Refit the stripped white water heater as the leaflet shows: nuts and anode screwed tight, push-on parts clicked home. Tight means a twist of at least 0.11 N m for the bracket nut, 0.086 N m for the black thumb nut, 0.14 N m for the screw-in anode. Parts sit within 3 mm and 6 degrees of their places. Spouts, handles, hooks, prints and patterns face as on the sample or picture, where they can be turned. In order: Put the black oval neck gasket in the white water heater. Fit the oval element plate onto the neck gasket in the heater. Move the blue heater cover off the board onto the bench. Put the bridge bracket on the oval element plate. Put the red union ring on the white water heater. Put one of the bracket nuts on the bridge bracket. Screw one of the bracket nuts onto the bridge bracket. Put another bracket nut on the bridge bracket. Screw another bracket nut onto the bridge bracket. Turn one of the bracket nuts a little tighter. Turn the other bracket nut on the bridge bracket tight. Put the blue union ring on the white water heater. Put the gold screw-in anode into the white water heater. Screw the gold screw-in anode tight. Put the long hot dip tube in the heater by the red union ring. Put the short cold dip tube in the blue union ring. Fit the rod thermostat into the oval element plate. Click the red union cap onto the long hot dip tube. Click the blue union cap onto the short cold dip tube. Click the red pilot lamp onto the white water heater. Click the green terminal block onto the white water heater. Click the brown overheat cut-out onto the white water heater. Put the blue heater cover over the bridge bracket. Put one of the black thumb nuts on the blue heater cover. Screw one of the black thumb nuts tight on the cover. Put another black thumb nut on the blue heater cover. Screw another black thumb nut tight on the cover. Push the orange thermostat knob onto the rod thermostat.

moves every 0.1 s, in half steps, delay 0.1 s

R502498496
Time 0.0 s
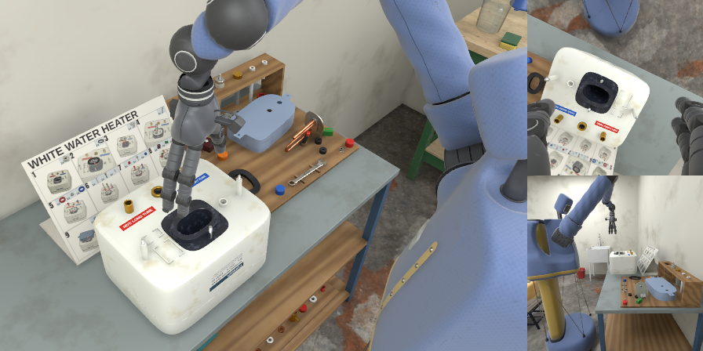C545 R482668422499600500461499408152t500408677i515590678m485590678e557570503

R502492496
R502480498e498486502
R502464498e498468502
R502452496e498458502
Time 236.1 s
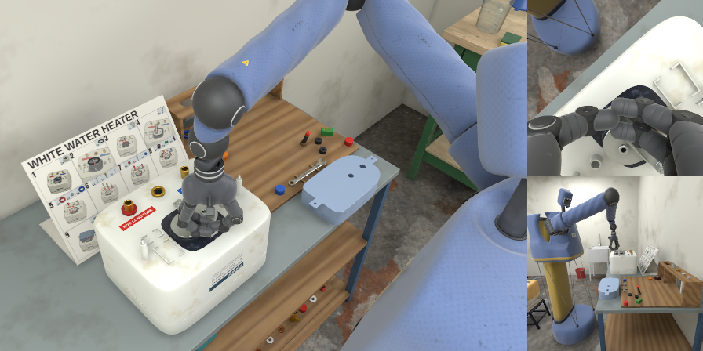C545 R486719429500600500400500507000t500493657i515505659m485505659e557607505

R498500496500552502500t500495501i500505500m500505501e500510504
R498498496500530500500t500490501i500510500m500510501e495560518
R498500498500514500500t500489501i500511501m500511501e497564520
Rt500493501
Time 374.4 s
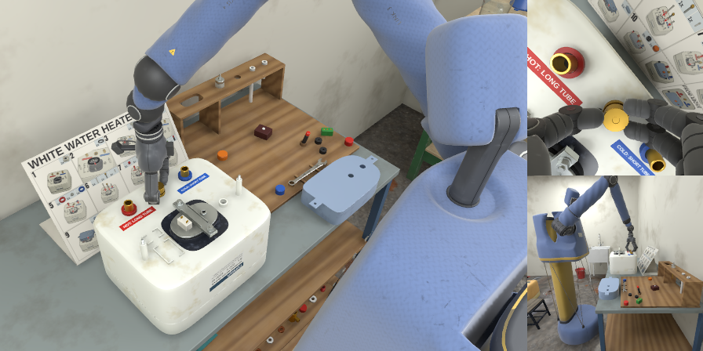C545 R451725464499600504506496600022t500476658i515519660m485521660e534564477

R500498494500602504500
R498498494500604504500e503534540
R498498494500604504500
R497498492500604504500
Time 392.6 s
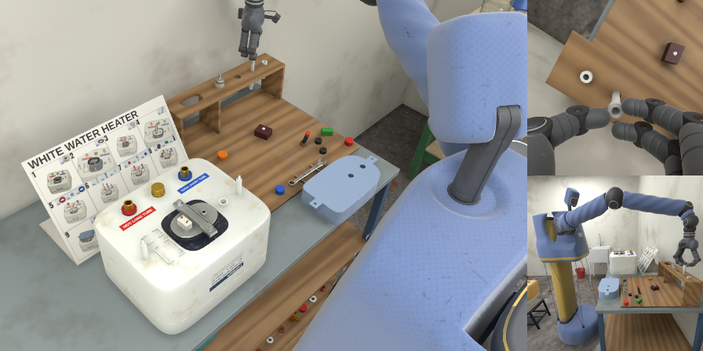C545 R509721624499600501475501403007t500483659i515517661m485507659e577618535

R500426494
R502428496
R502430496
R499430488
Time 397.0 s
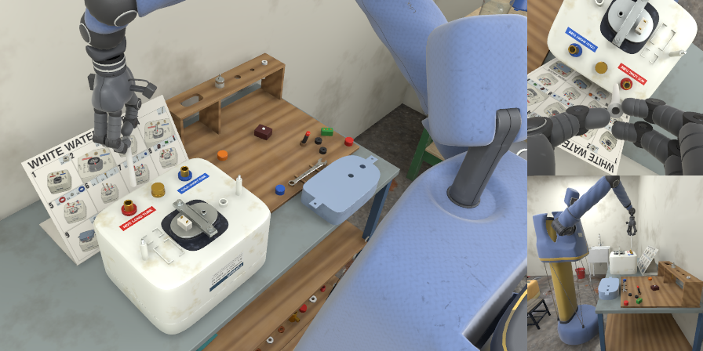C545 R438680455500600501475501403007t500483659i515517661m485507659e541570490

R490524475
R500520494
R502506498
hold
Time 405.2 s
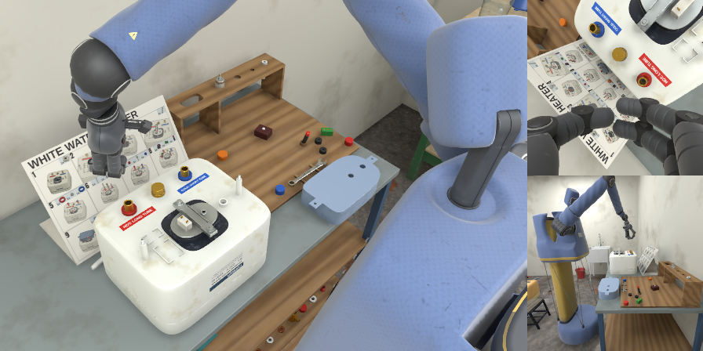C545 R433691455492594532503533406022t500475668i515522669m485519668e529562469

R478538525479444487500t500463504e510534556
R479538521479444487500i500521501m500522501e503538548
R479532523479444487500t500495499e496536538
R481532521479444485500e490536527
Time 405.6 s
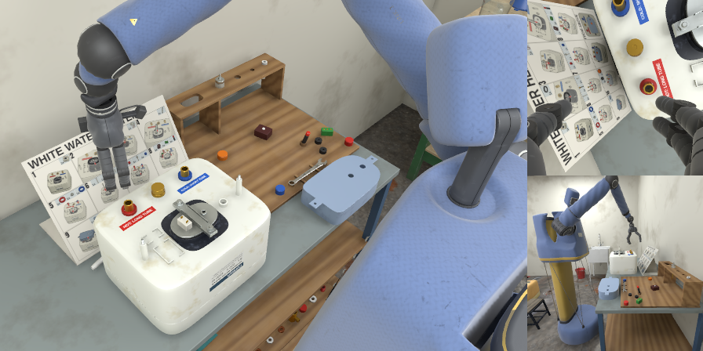C545 R429699460492598516540518410114t500429677i515565678m485565678e530567477

R481532521481454487500i500502500e481536517
R481536521487466491500e477536510
R479534519494480496500t500499500e476534506
R483532515498492500500e478532505
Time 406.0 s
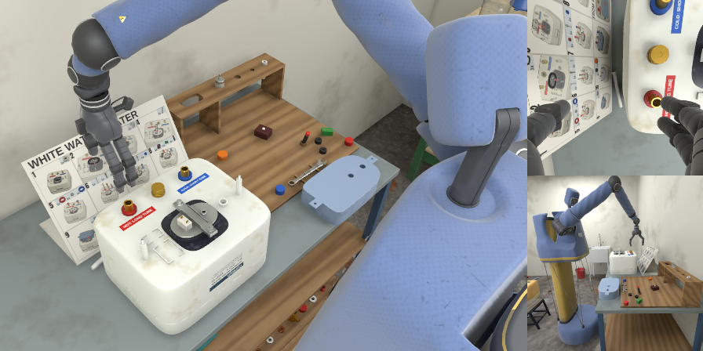C545 R425706465499600501570502428119t500429677i515570678m485570678e527574480

R489520511
hold
R500500498
R500498496500500500500
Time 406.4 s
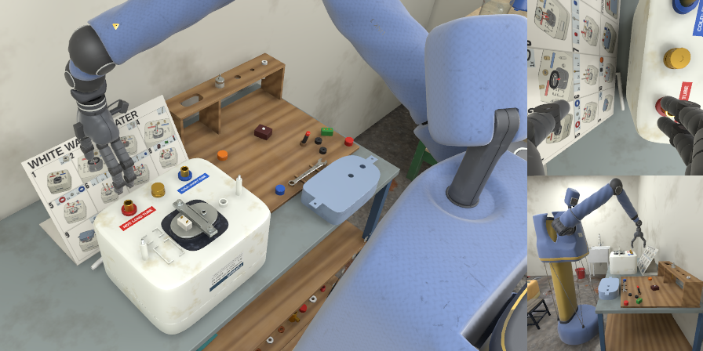C545 R422712468499600500572501431120t500428677i515570678m485570678e525578481

hold
R500498498
hold
hold
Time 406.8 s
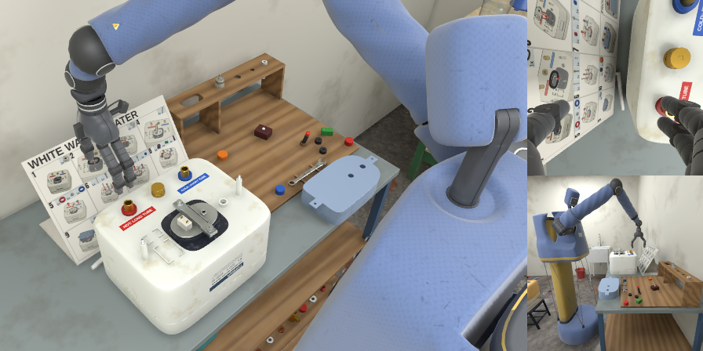C545 R422712468499600500572500431120t500428677i515570678m485570678e524578481

B500501500
B500508501
B500520503
B500534504
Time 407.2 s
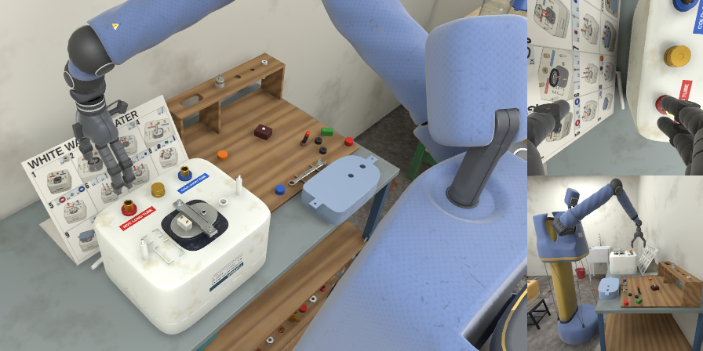C545 R421711466499600500572501431120t500428677i515570678m485570678e523578480

B500545505
B500554506
B499560508
B499562508
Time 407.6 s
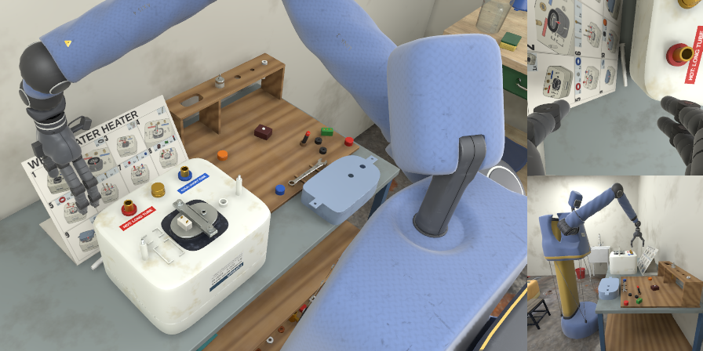C545 R403712449499600500573501432120t500428677i515570678m485570678e507578466

B500561508
B500557507
B500550506
B500540505
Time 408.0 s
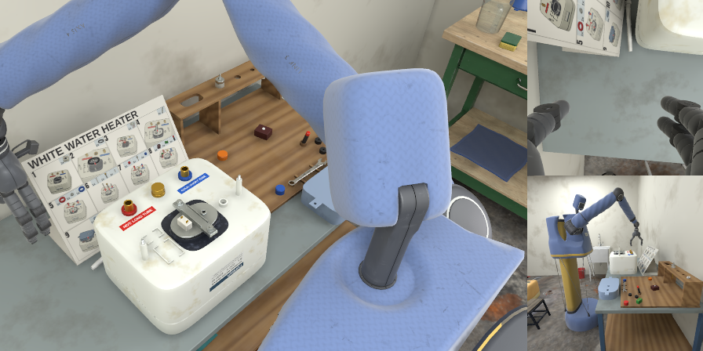C545 R380712426500600500575500434120t500428677i515570678m485570678e482578444

B500528504
B500514502
hold
hold
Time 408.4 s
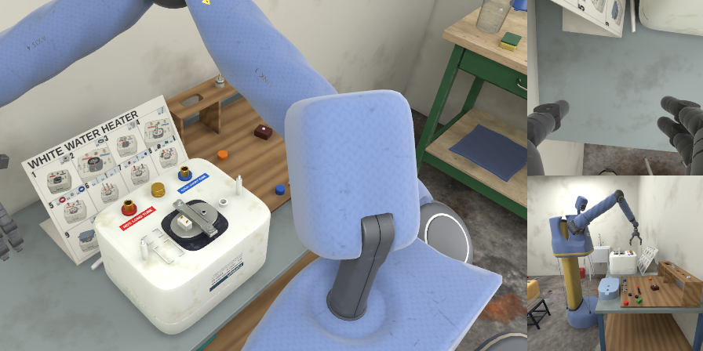C545 R374712419500600500576501434120t500428677i515570678m485570678e476578438

hold
hold
R502506494500490500500
R508516497500478500500t500496500i500504500m500504500
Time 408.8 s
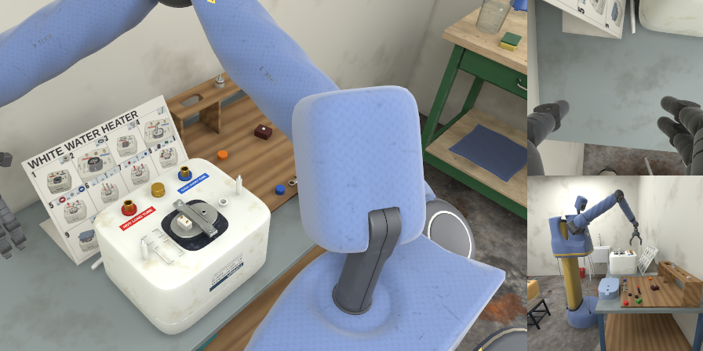C545 R374712420499600500576501435120t500428677i515570678m485570678e476578438

R518528501500464500500t500488500i500513500m500513500
R522538501500454502500t500481500i500518500m500519500
R524544500500446502500t500486500e499524522
R526546498500442500500t500493500i500508500m500508500e498532528
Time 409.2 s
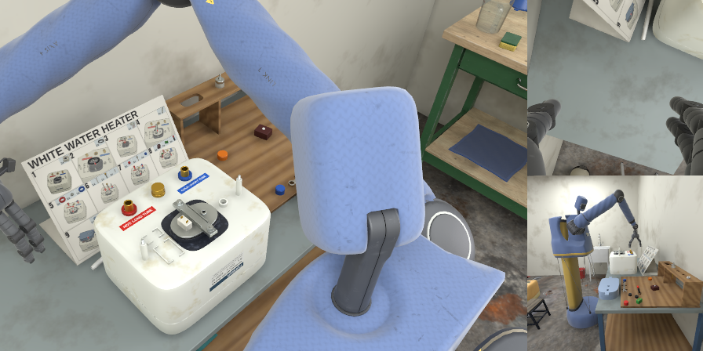C545 R379720420499600500594501465152t500410677i515588678m485589678e476579440

R526548500500442500500t500498500m500502500e498538534
R524546500500442502500e500530526
R526546498500440502500e500532526
R526544498500440500500e498536526
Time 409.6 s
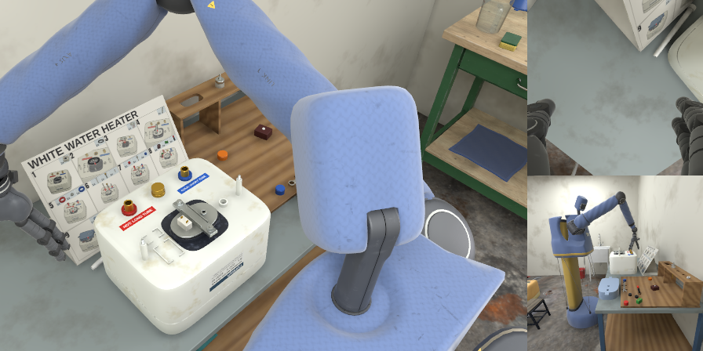C545 R384731421498600499600502509152t500408677i515591678m485590678e477585446

R526546498500442500500e498544532
R524548500500442500500e500542532
R526548500500442500500e500544532
R526546498500442502500e502542530
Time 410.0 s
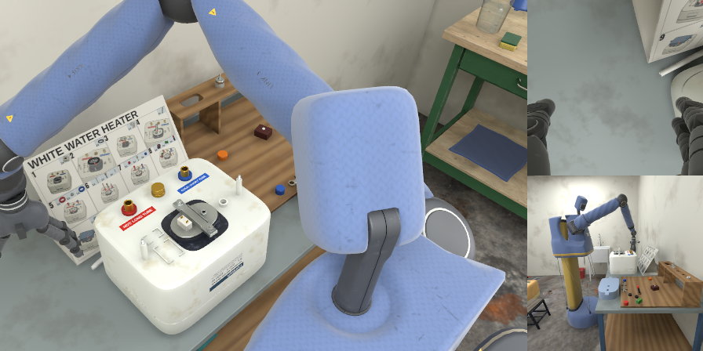C545 R389740422499600499589502546152t500408677i515591678m485590678e477591451

R524546498500440502500e502548532
R524546500500444500500e500548528
R520548501500458500500e497542520
R516548503500472500500e497546522
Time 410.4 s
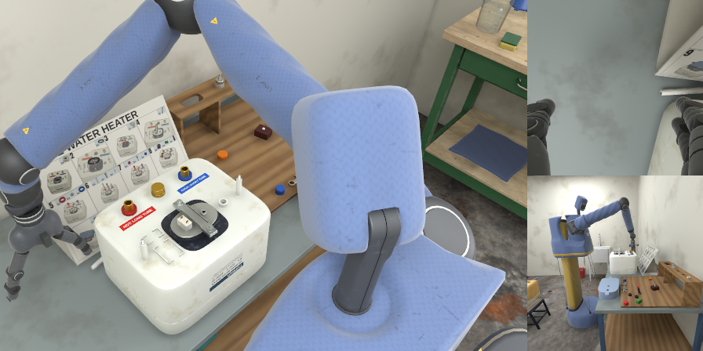C545 R394751422499600498562502579152t500408677i515591678m485590678e478600458

R512542503500486500500e502556530
R508534503500496500500e502548524
R506520504
R502504498
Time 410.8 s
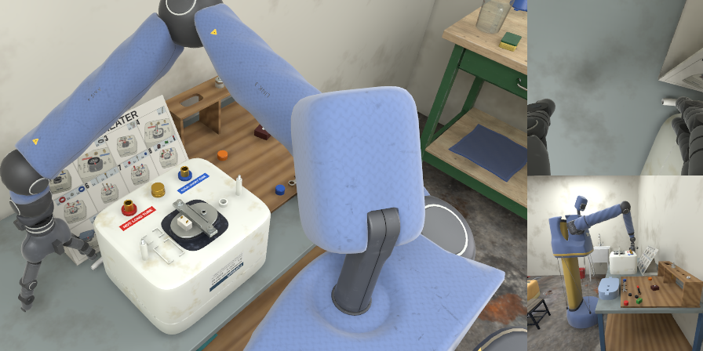C545 R397760423499600498554503584152t500408677i515591678m485590678e478609462

hold
hold
hold
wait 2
R500498498
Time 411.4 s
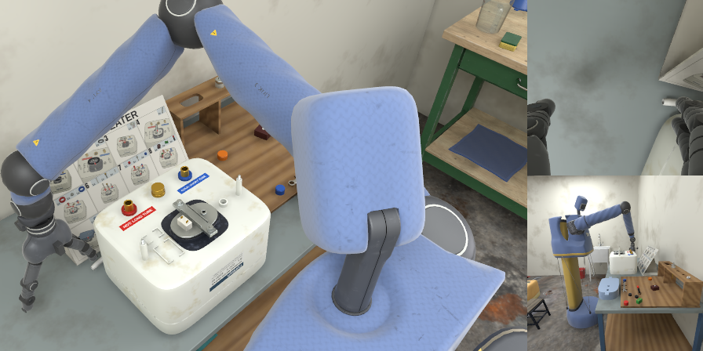C545 R397760423499600498554502584152t500408677i515591678m485590678e478610463

R498498498
hold
hold
hold
R506512502
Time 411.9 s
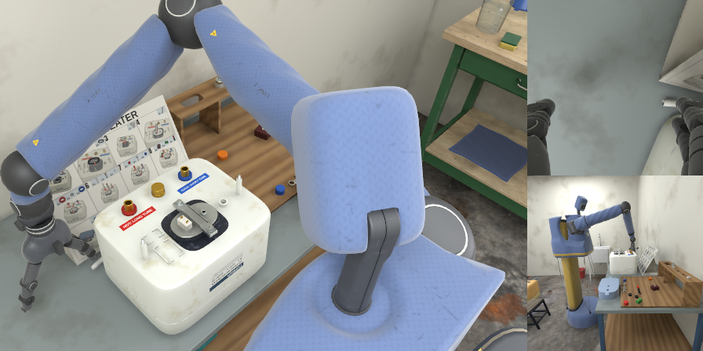C545 R396760424499600498554502584152t500408677i515591678m485590678e478610463

R510524505
R510528507
R508526505500500502500
R506524502e501530512
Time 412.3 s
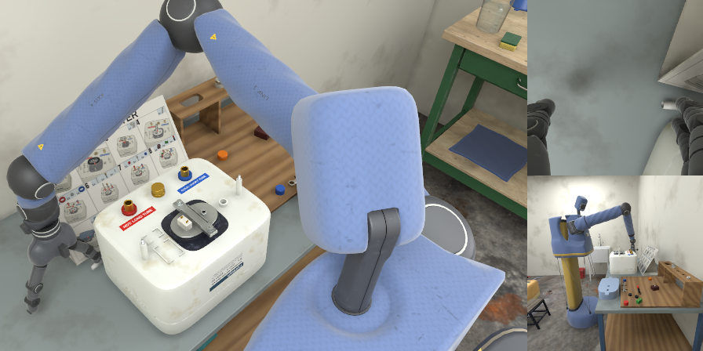C545 R398766425499600498554503584152t500408677i515591678m485590678e478614465

R502520498e499536512
R500510498e499526508
Re500512504
hold
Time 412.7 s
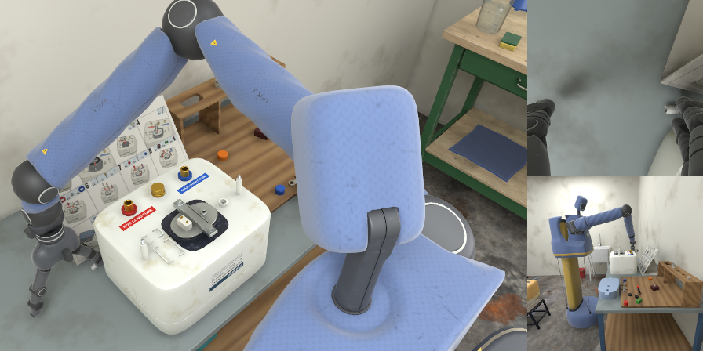C545 R399769426498600498554503584152t500408677i515591678m485590678e478618466

hold
hold
R500502498
R500506498
R500508498
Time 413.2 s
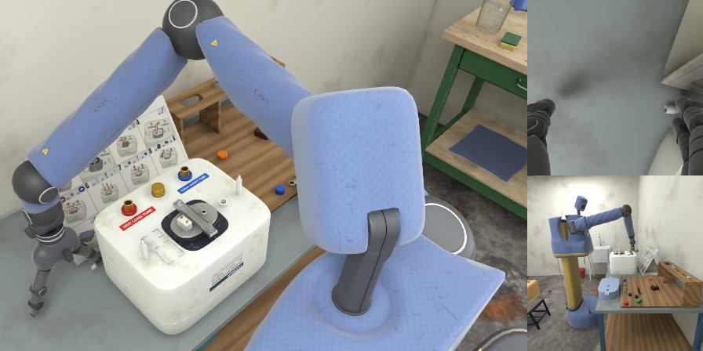C545 R399770425498600498554503584152t500408677i515591678m485590678e478618466

R500506498
R500506496
R500506496
R500508498
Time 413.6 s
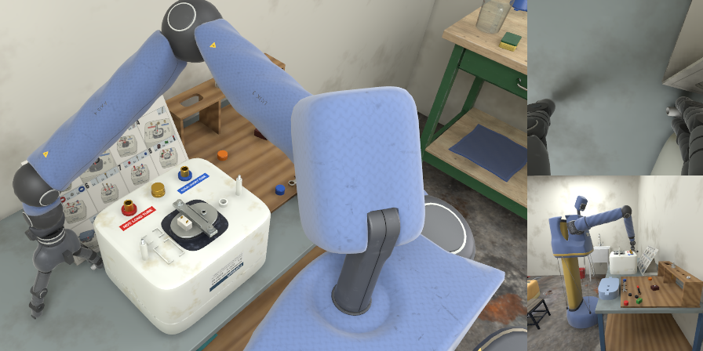C545 R399772425498600498554503584152t500408677i515591678m485590678e478620466

R500506498
hold
R500500498
hold
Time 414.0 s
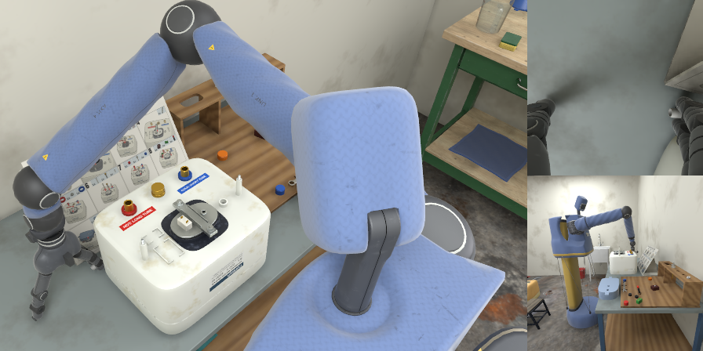C545 R399773425498600498554502584152t500408677i515591678m485591678e477621466

hold
R498500494
R493500484
R486500477i500499500m500499500
R482498471
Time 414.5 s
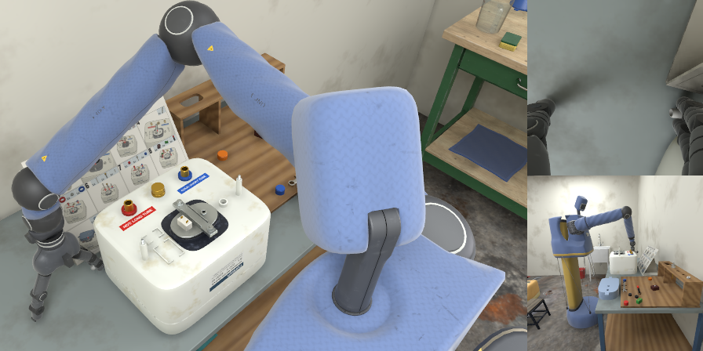C545 R398773424499600498554502584152t500408677i515592678m485592678e475621464

R482500469
R484500471i500498500m500498501
R484498471
R482498469i500498501
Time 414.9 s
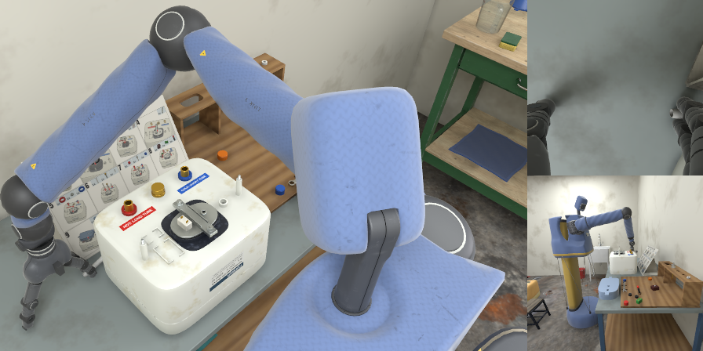C545 R394773418499600498554502584152t500408677i515591677m485591678e472622461

R482500469m500498501
R482500471
R484500471
R484500471
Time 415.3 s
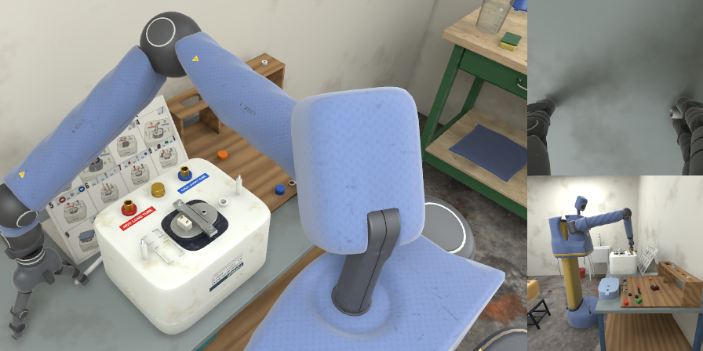C545 R390773412499600498554502584152t500408677i515591678m485591678e468623457

R482498471m500497501
R482498469i500497501
R482500469
R482500471
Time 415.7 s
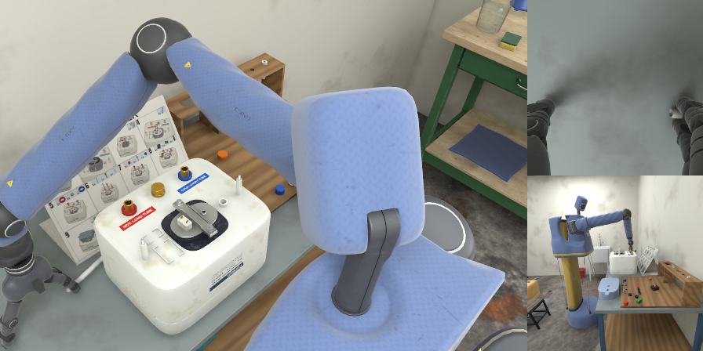C545 R387773407499600498554502584152t500408677i515591678m485591678e465624454

R482498471i500498501
R484498469
R484500471
R484500471
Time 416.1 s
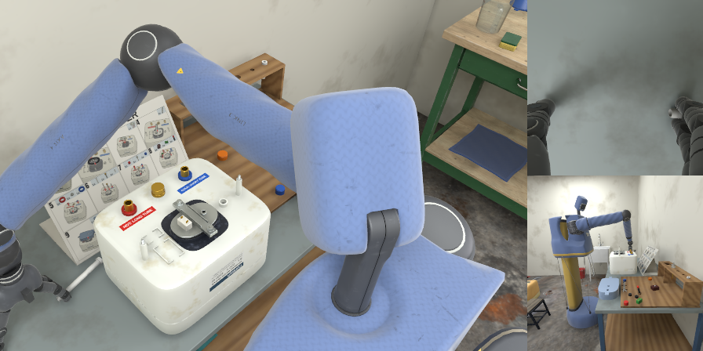C545 R383773401499600498554502584152t500408677i515590678m485590678e461625449

R482500471
R482500471i500498501
R482500469
R482500469
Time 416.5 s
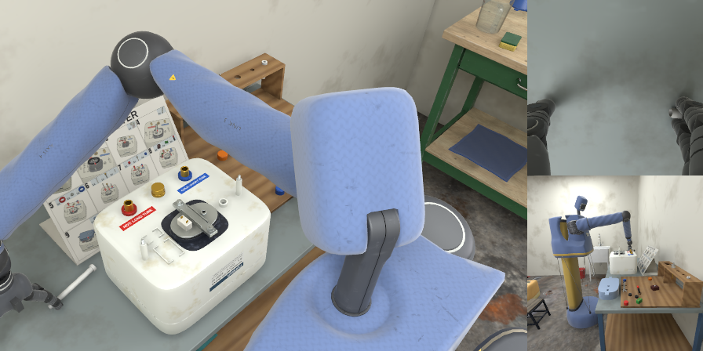C545 R379773396499600498554502584152t500408677i515591678m485590678e458627445

R484500471
R484500471
R484500473
R486498477
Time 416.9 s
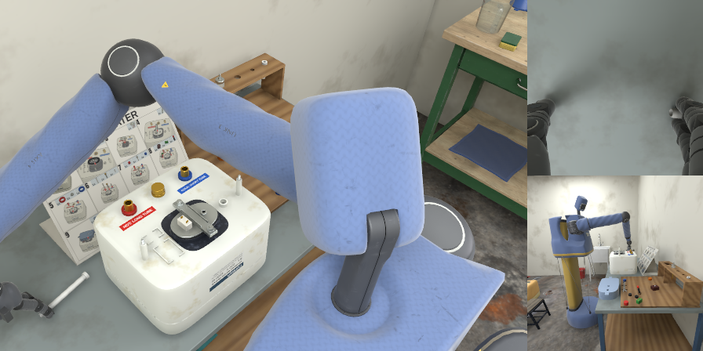C545 R376773390499600498554502584152t500408677i515591678m485590678e454628440

R491498483
Rm500499501
hold
hold
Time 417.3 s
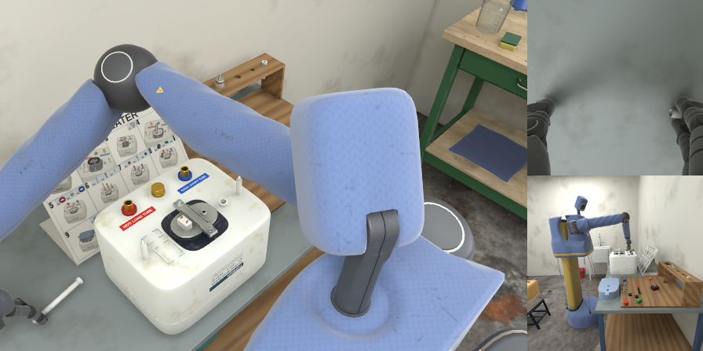C545 R373773386499600498554502584152t500408677i515591678m485590678e452629437

R502482500
R504466504500502500500
R513464519500520500500
R526474534500540500500t500504500i500496500m500497500
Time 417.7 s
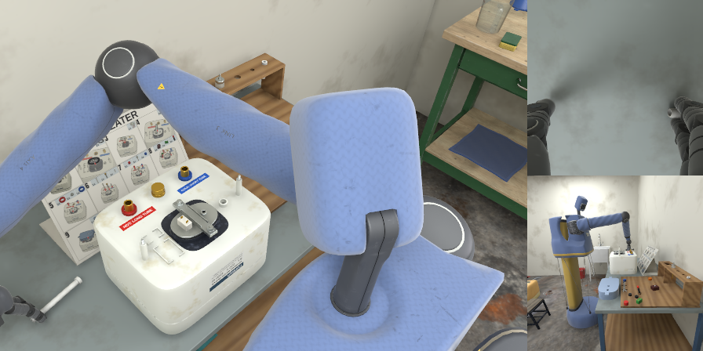C545 R374770387499600498555502584152t500408677i515589679m485589679e453626438

R533484548500552500500t500512500i500489499m500489499
R536490554502558500500t500512500
R535494552502560500500t500510500i500491499m500491499
R535494552502558498500t500508499i500490499m500490499
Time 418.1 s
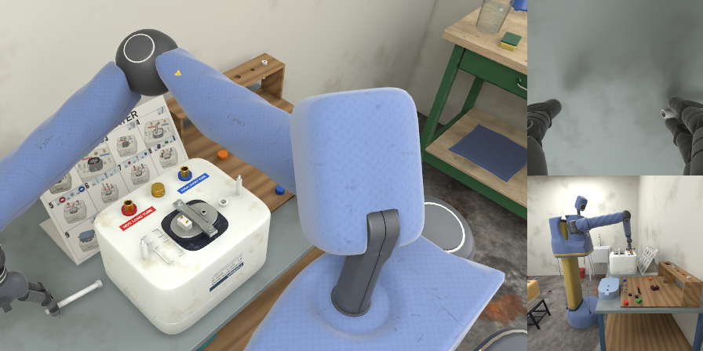C545 R381766398498600500584502554136t500420677i515578678m485579678e463628453

R535492552502558498500t500506500i500489500m500489500e535514546
R535492552502558498500t500506500i500488500m500489500e535510542
R535494552502558498500t500506500i500488500m500488500
R535494550502558498500t500507500i500488500m500488500
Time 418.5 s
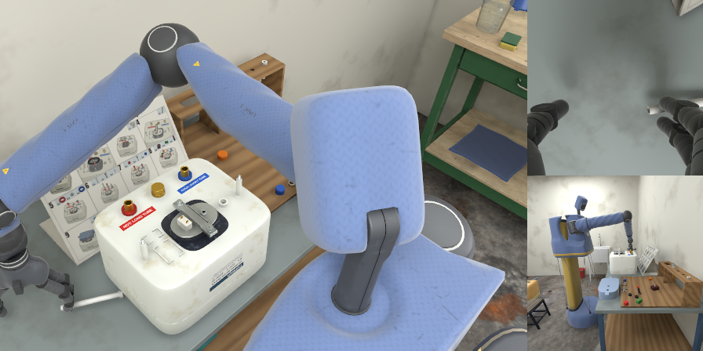C545 R389765410499600501599501513115t500428677i515564678m485566678e472630463

R535494552504558500500t500508500i500488500m500488500
R533494552504558500500t500508500i500488500m500488500
R535492552502558498500t500509500i500488495m500488497
R533494548502554498500t500509500i500488490m500488492
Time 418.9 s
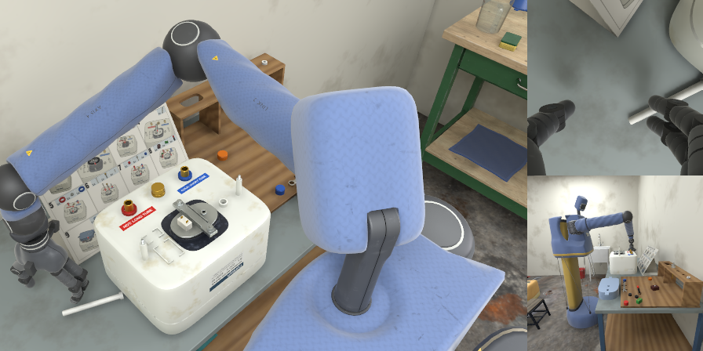C545 R395764420499600503597501474094t500436677i515551678m485553678e478632470

R524506535502538498500t500510500i500487483m500487486
R513518517502522498500t500509500i500489487m500488485e507514508
R504514504t500511495i500490492m500489490
R500502498500502500500t500512489i500490498m500490496
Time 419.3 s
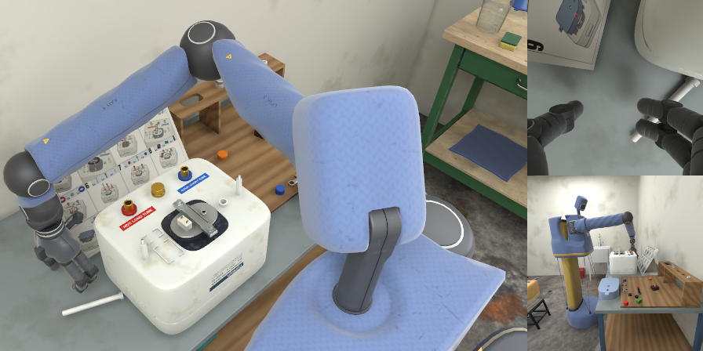C545 R401766429501600503584500446062t500449677i515533661m485534662e484635475

Rt500512485i500494500m500494499
Rt500512487i500496500m500495500
Rt500510492
Rt500507497m500498500
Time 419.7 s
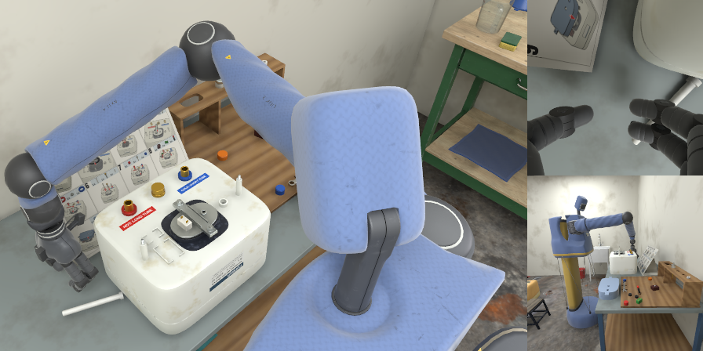C545 R401766429501600503584500446038t500466661i515526660m485526660e484636476

Rt500505499
Rt500505500
R500498496502502500500
R505500490502508500500
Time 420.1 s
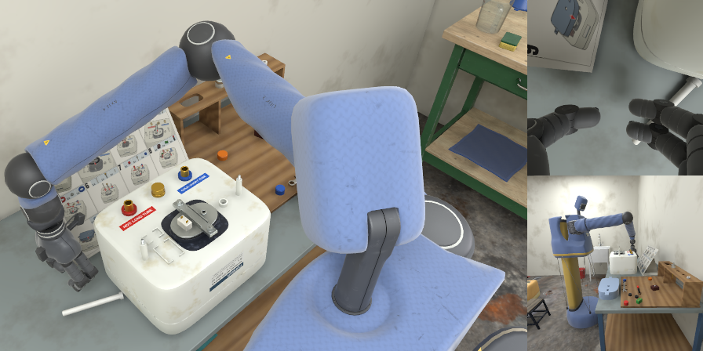C545 R401766429501600503584500446031t500472659i515525660m485525660e484636475

R509502481500516500500
R514502475500524500500
R516504473500530500500
R518506471500532500500
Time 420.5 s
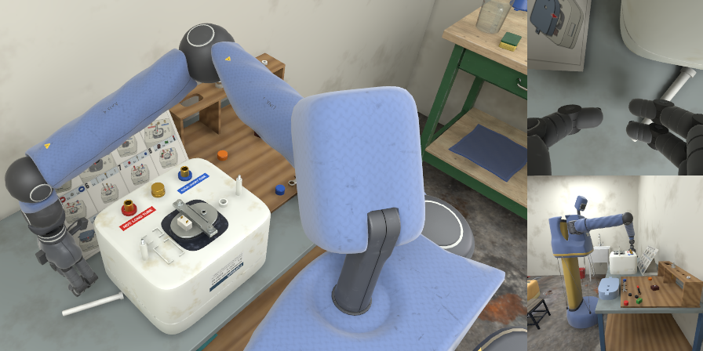C545 R403767426502600503578501437028t500474659i515525660m485525660e484637476

R518506469500532500500e498516500
R516504469500532500500e492496493
R516504469500530500500e492486493
R516504471500530500500e494496494
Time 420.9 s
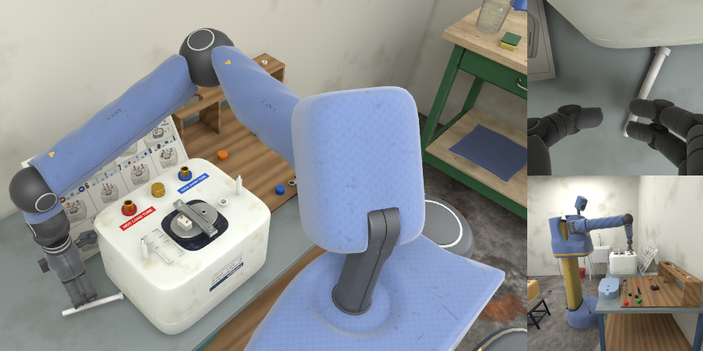C545 R406769419502600502560501420028t500474659i515525660m485525660e484639475

R518504471500530500500
R514504475500524500500
R509502483500518500500
R505500490
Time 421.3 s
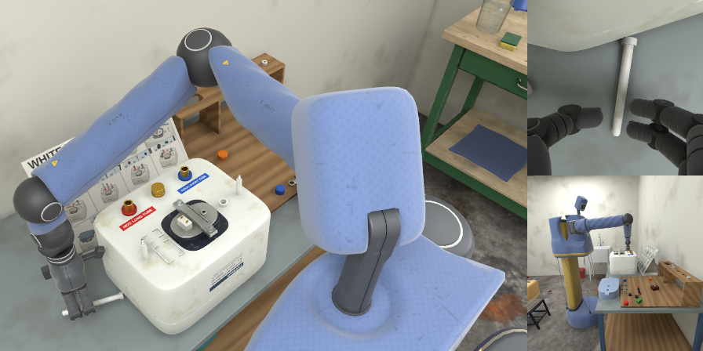C545 R410770414502600502542501409028t500474659i515525660m485525660e483639475

hold
hold
R500500498
R500510496498502500500
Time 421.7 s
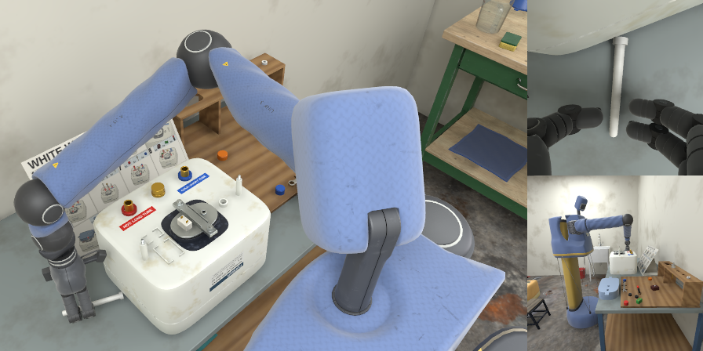C545 R410770413502600502538501408028t500474659i515525660m485525660e483640475

R502522496
R502524496
R502522496
R500512496500500500500
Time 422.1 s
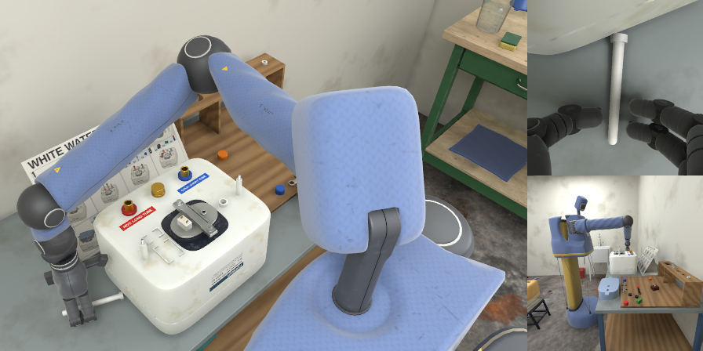C545 R411775413502600501537500407028t500474659i515525660m485525660e483643475

hold
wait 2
R500500498
R500504498
R500506498
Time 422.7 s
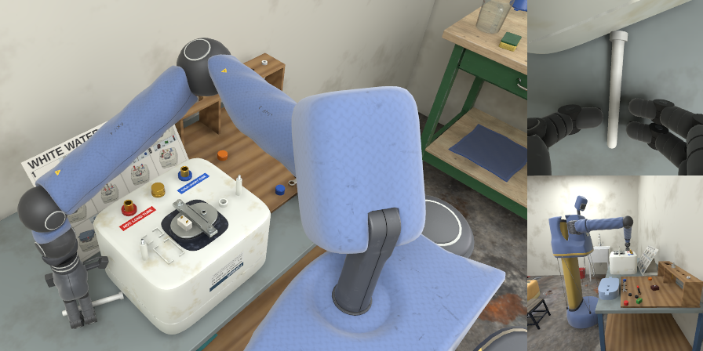C545 R411776413502600501537500407028t500474659i515525660m485525660e482645475

hold
hold
hold
Rt500504500i500495500m500495500
hold
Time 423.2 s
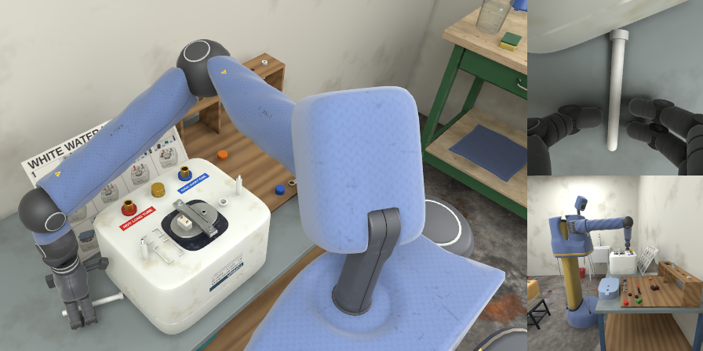C545 R411777413502600501537500407028t500474659i515525660m485525660e482646475

Ri500495500m500495500
Rt500503500i500495500m500495500
Rt500503500i500495500m500495500
Rt500503500i500495500m500495500
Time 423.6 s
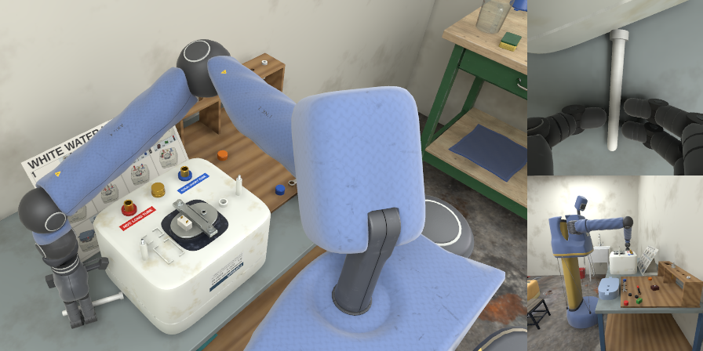C545 R411777413502600501537500407017t500479659i515519660m485518660e482646475

Rt500504500i500495500m500495500
Rt500504500i500495500m500495500
Rt500504500i500495500m500495500
Rt500499500i500495500m500499500
